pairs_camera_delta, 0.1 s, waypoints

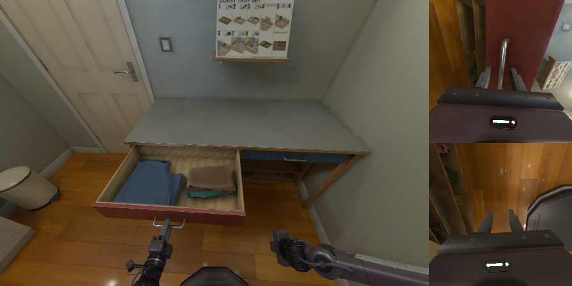R 269 448 648, 0 43 90, 1 90 -43, 35. L -200 357 618, 5 -47 88, 2 -88 -47, 43. Base. Head 0 43. Camera 1376, 0 -73 -68

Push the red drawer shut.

R: position x=+0 y=+1 z=+0 | L: position x=+0 y=+0 z=-1 rotation rx=-0.6 ry=+0.0 rz=-0.7 grip=-10 | base forward=+1 left=+0 turn_left=+0.0 | head pan=-0.6 tilt=+0.0
